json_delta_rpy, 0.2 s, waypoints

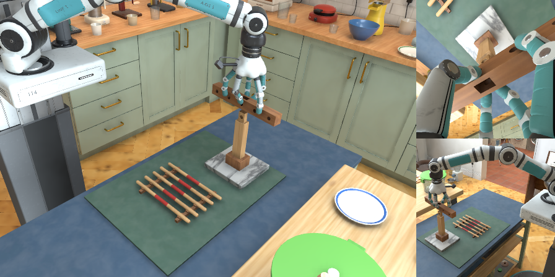R 610 453 311, 0 0 -100, 6 100 0, 30, tips 0 -23 146, 69 -24 147, 12 20 148, -12 19 148, -78 -26 147. Base. Camera 1203 -398 857, -54 62 -57, 73 68 5

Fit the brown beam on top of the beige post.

{"arm": {"position": {"x": -0.3, "y": 3.2, "z": -8.1}, "rotation": {"roll": 0.0, "pitch": 0.1, "yaw": 2.4}, "grip": 0.10, "thumb": {"thumb_x": 0.0, "thumb_y": 11.8, "thumb_z": -5.8}, "index": {"index_x": -2.6, "index_y": 3.1, "index_z": 0.5}, "middle": {"middle_x": -3.6, "middle_y": -7.9, "middle_z": -3.9}, "ring": {"ring_x": 6.9, "ring_y": -13.8, "ring_z": -7.5}, "little": {"little_x": 0.0, "little_y": 2.0, "little_z": 0.2}}, "base": {"forward": -0.1, "left": 0.1, "turn_left": 0.0}}
